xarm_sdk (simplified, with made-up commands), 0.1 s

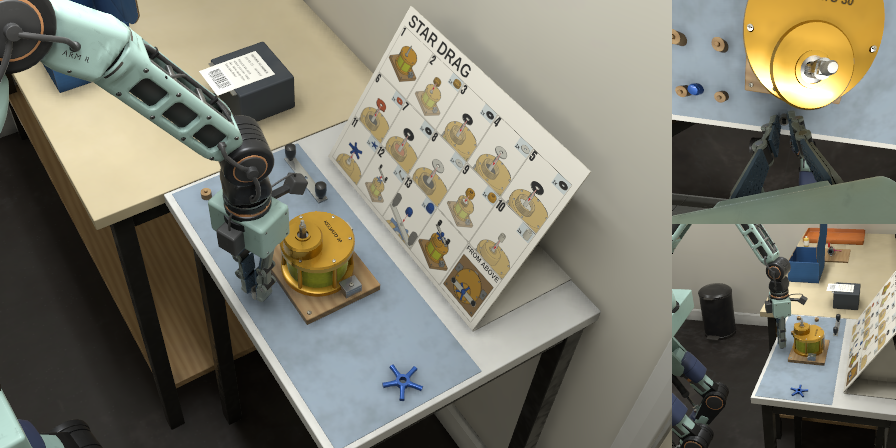R 476 12 816, 1 1 -100, 33 -95 0, 15. Base. Camera 116 -679 1857, 38 52 -76, 81 -58 1
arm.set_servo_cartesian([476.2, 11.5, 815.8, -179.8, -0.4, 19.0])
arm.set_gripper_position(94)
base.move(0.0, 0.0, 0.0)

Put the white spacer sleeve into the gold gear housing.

arm.set_servo_cartesian([476.2, 11.5, 843.8, -179.8, -0.4, 19.1])
arm.set_gripper_position(72)
base.move(0.0, -0.1, 0.0)
